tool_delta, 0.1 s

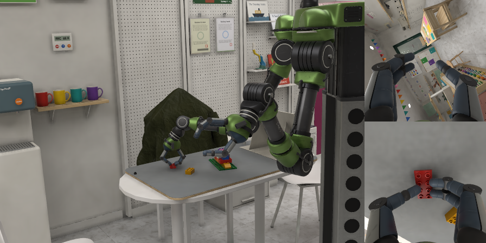R -77 666 2098, 0 100 0, 99 0 13, 15, tips 0 -16 129, 12 16 131, -12 15 130. L 48 309 1179, -92 29 -26, 38 84 -39, 43, tips 0 30 145, 12 -29 146, -12 -29 146. Base. Camera 1422, -1 20 98, 100 4 0

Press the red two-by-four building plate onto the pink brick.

R499508461500500499485t500503499i500498499m500499499 L500500500500500500501t500500500i500500500m500500500
